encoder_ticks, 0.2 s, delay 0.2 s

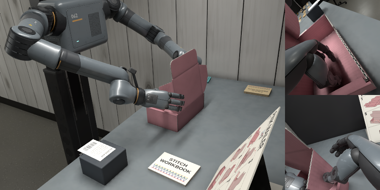R joints 68 64 -94 104 125 12 31, 610 -66 162, 4 89 -46, 100 -4 1, 58, tips 16 11 123, 27 85 125, 6 85 125, -16 85 121. L joints 35 40 -46 87 83 -65 -58, 541 112 18, -1 1 -100, 0 100 1, 26, tips 16 -15 123, 26 -72 123, 6 -44 73, -13 -41 65. Torso joints 693. Base. Camera 1089 -874 627, -55 71 -43, 81 58 -8
2824,2780,980,3235,3476,2185,2399,58,16,11,123,27,85,125,6,85,125,-16,85,121,2446,2505,1526,3034,2996,1314,1391,26,16,-15,123,26,-72,123,6,-44,73,-13,-41,65,693,0,0,2048

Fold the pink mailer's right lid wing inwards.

2884,2738,930,3222,3558,2208,2360,47,17,21,123,27,79,125,6,81,125,-16,81,121,2439,2493,1523,3007,3003,1323,1367,27,17,-17,123,26,-76,125,6,-44,73,-13,-41,65,693,0,0,2048
